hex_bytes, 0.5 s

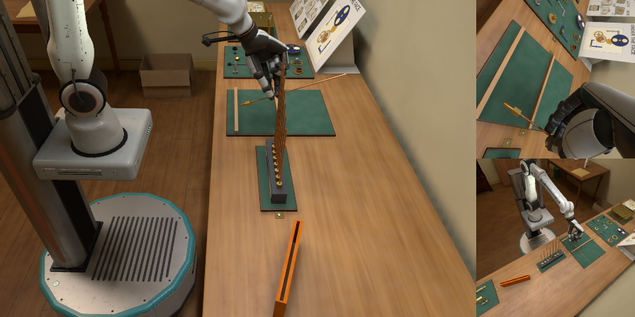R 112 595 968, 34 81 -47, 45 30 84, 0, tips 21 56 176, 34 77 177, 8 77 178, -14 61 79, -31 60 72. Base. Camera 743, 1 67 74, 100 -1 0

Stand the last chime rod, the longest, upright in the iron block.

693675826A425B3A32FFF800800800800800800800800800800800800800800800800800800
